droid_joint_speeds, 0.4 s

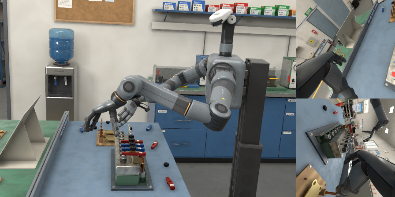R joints 43 52 -67 110 50 -20 -40, 582 0 138, 66 22 -72, -17 98 14, 46, tips 17 4 124, 27 88 125, 6 44 75, -13 40 67. L joints 2 66 16 101 67 -72 -14, 542 540 269, 5 16 -99, -96 26 -1, 96, tips 17 13 122, 29 -106 123, 6 -107 125, -18 -107 121. Torso joints 767. Base. Camera 222 1826 719, 11 -97 -23, -99 -13 5

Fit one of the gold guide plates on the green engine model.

[0.29, -0.06, -0.40, -0.56, 0.50, 0.45, -0.42, 0.53, 0.000, 0.000, 0.000, 0.000, 0.000, 0.000, 0.000, 0.000, 0.000, 0.000, 0.000, 0.000, 0.00, 0.00, 0.00, 0.00, 0.00, 0.00, 0.00, 0.00, 0.000, 0.000, 0.000, 0.000, 0.000, 0.000, 0.000, 0.000, 0.000, 0.000, 0.000, 0.000, 0.000, 0.000, 0.000, 0.000]
